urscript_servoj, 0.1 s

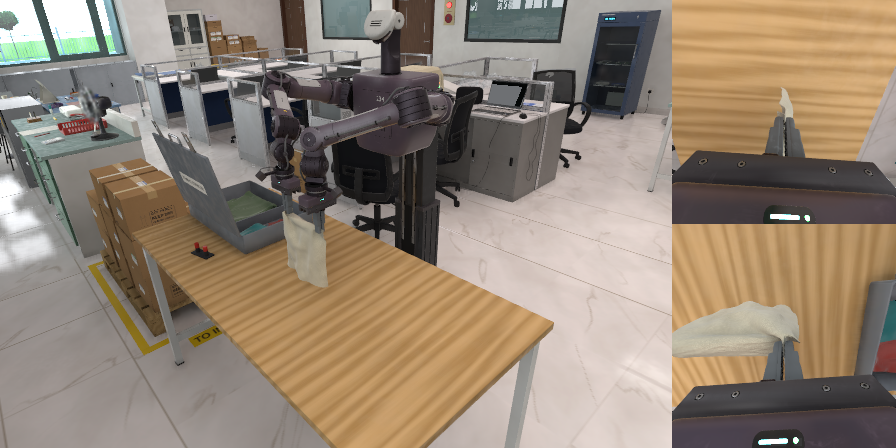R joints 105 14 -114 86 -70 15 -19, 514 -44 1065, 1 0 -100, 1 -100 0, 2. L joints 105 28 -116 90 -71 13 62, 523 143 1062, 0 0 -100, 100 1 0, 2. Torso joints 867. Base. Camera 1232 1124 1674, -56 -70 -44, -77 64 -5
servoj([1.8292, 0.2421, -1.9969, 1.4938, -1.2198, 0.2687, -0.3309]) # right
rq_move(249) # right
servoj([1.8385, 0.4909, -2.0287, 1.5724, -1.2384, 0.2325, 1.0740]) # left
rq_move(249) # left
set_torso([0.867])
set_base([0.000, 0.000, 0.0000])

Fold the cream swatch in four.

servoj([1.8303, 0.2413, -2.0000, 1.4926, -1.2263, 0.2679, -0.3288]) # right
rq_move(255) # right
servoj([1.8402, 0.4918, -2.0312, 1.5731, -1.2428, 0.2306, 1.0725]) # left
rq_move(255) # left
set_base([0.000, 0.000, 0.0003])
